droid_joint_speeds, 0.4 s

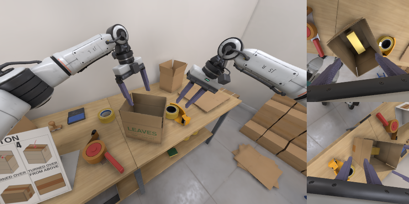R joints 88 35 -72 82 -80 86 -123, 547 -109 276, 7 40 -91, 15 90 41, 40. L joints 93 20 -74 60 -84 99 -81, 574 102 290, -3 -24 -97, 84 -53 10, 118. Torso joints 369. Base. Camera 156 6 589, 78 5 -63, 7 -100 0

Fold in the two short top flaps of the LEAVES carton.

[0.00, -0.28, -0.04, -0.17, -0.07, -0.06, 0.07, 0.69, -0.14, 0.35, 0.16, 0.30, 0.08, -0.04, -1.55, 0.03, 0.000, 0.000, 0.000, 0.000]
